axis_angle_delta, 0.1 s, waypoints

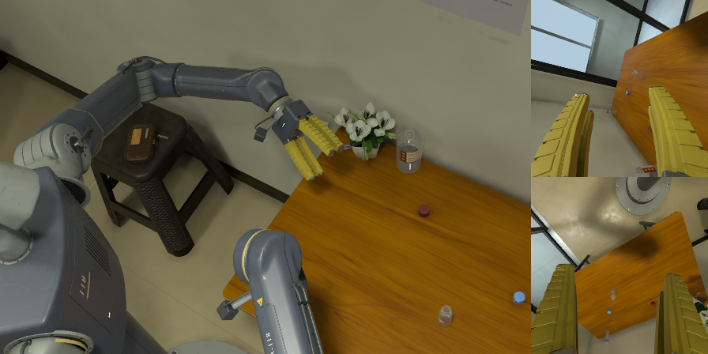R 429 -124 1136, 0 0 -100, -15 99 0, 110. L 568 247 1022, 41 -88 -26, -51 2 -86, 80. Camera 502 -561 2272, -5 54 -84, 97 -16 -16

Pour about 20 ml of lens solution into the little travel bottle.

left position: 1.1 -0.2 -0.7; rotation: -0.81 0.19 0.55 10.0; gripper: 7.9
